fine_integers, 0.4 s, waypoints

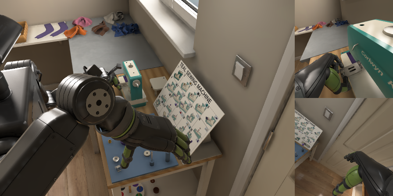R 359 -335 511, 0 0 -100, 100 0 0, 96, tips 15 -12 123, 21 106 124, 4 106 125, -13 107 122, -28 104 102. L 439 518 57, 47 -1 -88, -2 -100 0, 17, tips 17 -23 107, 17 -68 108, 6 -44 67, -10 -41 59, -21 -40 54. Base. Camera 261 -632 930, 22 73 -64, 96 -30 -1
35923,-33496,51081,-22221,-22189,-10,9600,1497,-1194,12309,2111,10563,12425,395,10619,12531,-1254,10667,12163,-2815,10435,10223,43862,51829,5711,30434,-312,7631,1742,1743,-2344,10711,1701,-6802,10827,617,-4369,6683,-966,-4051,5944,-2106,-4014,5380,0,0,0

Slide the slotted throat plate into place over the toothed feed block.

35942,-33492,51077,-22219,-22187,-11,9600,1493,-1192,12310,2113,10562,12425,393,10618,12531,-1256,10666,12164,-2816,10434,10224,44381,51882,5861,30671,-157,6909,259,1780,-3401,10294,1901,-5543,10295,617,-4420,6359,-1015,-4187,5673,-2108,-4069,5182,-1,-4,-2
